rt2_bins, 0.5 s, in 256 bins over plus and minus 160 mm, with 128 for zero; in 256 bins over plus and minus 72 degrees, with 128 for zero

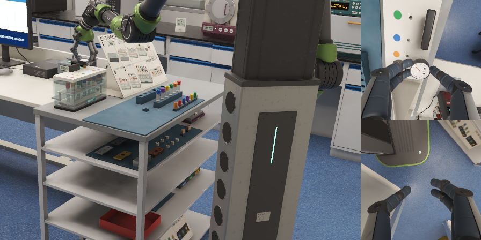R 151 -223 713, 0 0 -100, 100 0 0, 39, tips 0 -29 145, 12 28 147, -12 28 147. L 702 439 1030, -1 0 -100, 61 79 -1, 33, tips 0 26 145, 12 -24 147, -12 -25 146. Base. Camera -1176 649 1435, 89 -32 -33, -31 -95 7

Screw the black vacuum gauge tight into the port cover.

0 128 128 128 128 128 128 175 128 128 128 128 128 128 128 128 128 129 128 129 128 128 101 218 128 128 128 128 128 128 128 128 128 128 128 128
